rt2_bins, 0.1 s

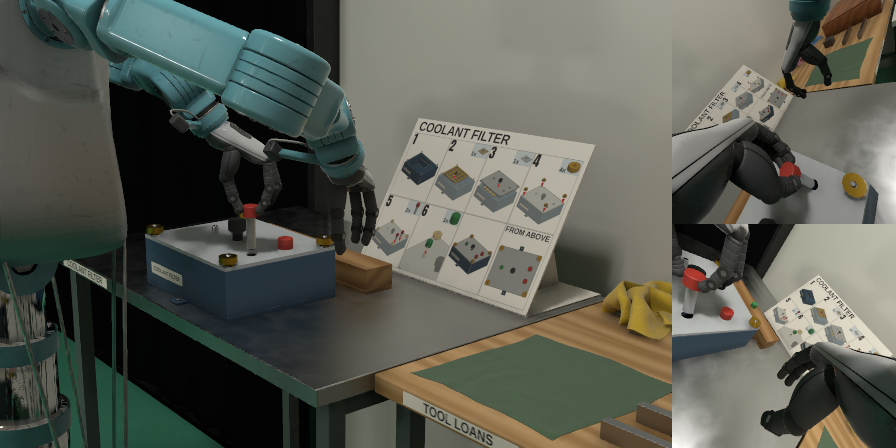R 416 -284 147, 0 0 -100, 91 41 0, 49, tips 16 15 124, 23 79 125, 6 79 125. L 363 -92 173, 0 0 -100, -86 50 0, 17, tips 16 -30 124, 24 -61 125, 7 -64 125. Base. Camera -445 -1349 511, 60 76 -24, 79 -62 0

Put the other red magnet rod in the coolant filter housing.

0 128 128 128 128 128 128 126 128 128 128 128 128 128 128 128 128 128 128 126 128 128 128 251 128 128 128 128 128 128 128 128 128 128 128 128
